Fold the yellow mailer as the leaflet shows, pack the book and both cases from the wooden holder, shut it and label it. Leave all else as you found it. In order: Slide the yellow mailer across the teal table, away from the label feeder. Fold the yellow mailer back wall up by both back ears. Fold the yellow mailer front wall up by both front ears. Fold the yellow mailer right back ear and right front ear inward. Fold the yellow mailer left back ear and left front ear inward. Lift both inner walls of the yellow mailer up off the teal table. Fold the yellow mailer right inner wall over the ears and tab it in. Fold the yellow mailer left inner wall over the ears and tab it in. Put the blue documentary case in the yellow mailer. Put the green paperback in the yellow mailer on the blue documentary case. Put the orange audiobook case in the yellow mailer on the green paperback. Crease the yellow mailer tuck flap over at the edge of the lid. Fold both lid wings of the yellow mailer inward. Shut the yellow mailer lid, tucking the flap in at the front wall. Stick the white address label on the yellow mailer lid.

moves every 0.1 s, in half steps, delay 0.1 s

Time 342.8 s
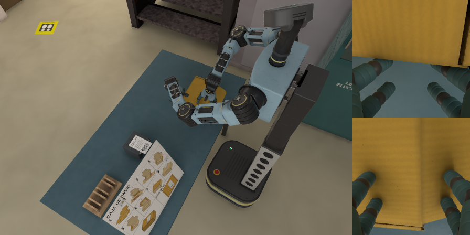C558 R536816472484598509585518450072t518454635i519542636m481543636r481456635e584738528 L494823490516595527452531418040t518528631i519472631m481472631r481528631e509747406

R500512500516500526500t500512499i500477497m500476497r500525497
R499510502514500523500t500511498i500478496m500477496r500525496
R496508505515500521500t500511497i500478494m500476494r500524494
R496504505513500520500t500511496i500476492m500475492r500525492
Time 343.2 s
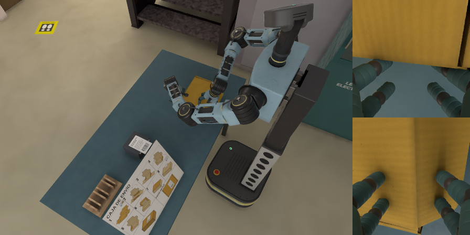C558 R537817472471594516582533452053t518466633i519535635m481536635r481466634e584739527 L493823490515595527452531418040t518528631i519472631m481472631r481528631e509747406

R493500506512502518500i500479493m500478493r500519494
R493498506509502515500t500501499i500488496m500486496r500510497
R491496505t500494500i500498498m500495498r500499499
R491492507506500507500t500495500i500501499m500499499r500495501
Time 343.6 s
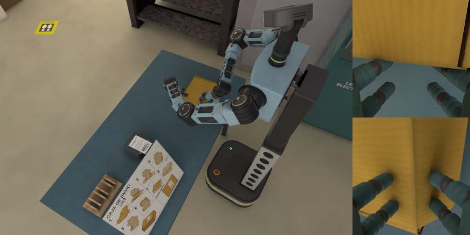C558 R536817472464591521578541454042t518471631i519529631m481531632r481477630e584740526 L493823490515595527453531418040t518528631i519472631m481472631r481528631e509747406

R491486507503500503500t500485500i500515499m500513499r500478501
R491480507500500500500t500496500i500506500m500503500r500489501
R491476507498500495500t500490500i500512500m500509500r500485500 Lt500500501i500501499
R491474507497502492500t500496500m500503500r500493500
